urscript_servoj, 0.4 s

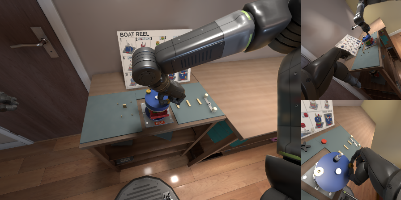R joints 136 23 -120 116 104 -101 161, 418 -166 115, 0 0 -100, 14 -99 0, 5, tips 12 33 106, 19 61 109, 6 45 63, -10 43 56, -22 42 51. L joints 90 100 -72 109 153 -62 -68, 389 345 186, 21 -45 -87, -37 78 -50, 96, tips 15 12 123, 21 -106 124, 4 -106 125, -13 -107 122, -28 -104 102. Torso joints 181. Base. Head -13 40. Camera 157 -18 459, 63 -17 -76, -22 -97 4
servoj([2.3729, 0.4015, -2.0886, 2.0184, 1.8204, -1.7562, 2.8125]) # right
rq_move(242) # right
set_thumb([0.012, 0.033, 0.106]) # right
set_index([0.019, 0.061, 0.109]) # right
set_middle([0.006, 0.045, 0.063]) # right
set_ring([-0.010, 0.043, 0.056]) # right
set_little([-0.022, 0.042, 0.051]) # right
servoj([1.5625, 1.7399, -1.2569, 1.8941, 2.6775, -1.0836, -1.1844]) # left
rq_move(0) # left
set_thumb([0.015, 0.012, 0.123]) # left
set_index([0.021, -0.106, 0.124]) # left
set_middle([0.004, -0.106, 0.125]) # left
set_ring([-0.013, -0.107, 0.122]) # left
set_little([-0.028, -0.104, 0.102]) # left
set_torso([0.181])
set_base([0.000, 0.000, 0.0000])
set_head([-0.2266, 0.6974])

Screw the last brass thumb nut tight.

servoj([2.4021, 0.3643, -2.1377, 1.9807, 1.8874, -1.7300, 2.8537]) # right
rq_move(255) # right
set_thumb([0.022, 0.053, 0.093]) # right
set_index([0.023, 0.038, 0.092]) # right
set_ring([-0.010, 0.043, 0.055]) # right
set_base([0.000, 0.000, 0.0002])
set_head([-0.2296, 0.6972])
